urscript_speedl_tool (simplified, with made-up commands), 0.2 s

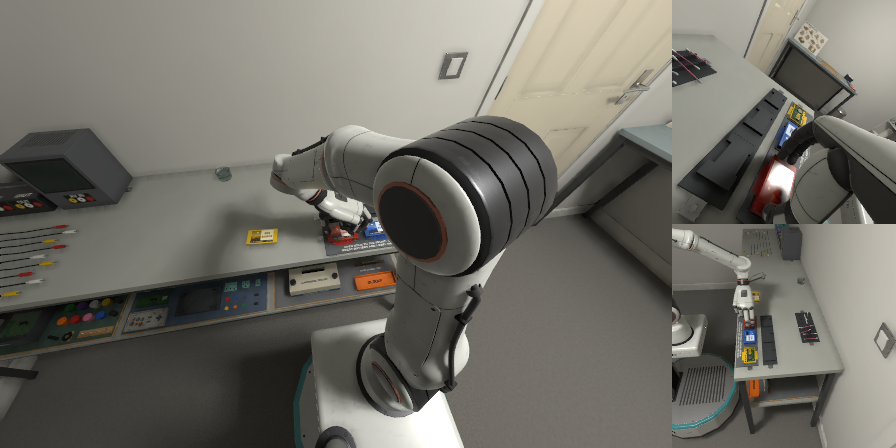R 24 596 466, 0 100 0, 99 0 15, 75, tips 20 17 177, 33 111 178, 9 115 178, -14 61 80, -31 59 72. Base. Camera 637, 0 78 63, 100 0 0

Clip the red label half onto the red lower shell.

speedl(in_tool([-0.001, -0.001, 0.034, 0.00, 0.00, 0.00]), a=5)
rq_move(142)
set_thumb([0.000, 0.000, 0.000])
set_index([0.000, 0.000, 0.000])
set_middle([0.000, 0.000, 0.000])
set_ring([0.000, 0.000, 0.000])
set_little([0.000, 0.000, 0.000])
set_base([0.000, 0.000, 0.00])
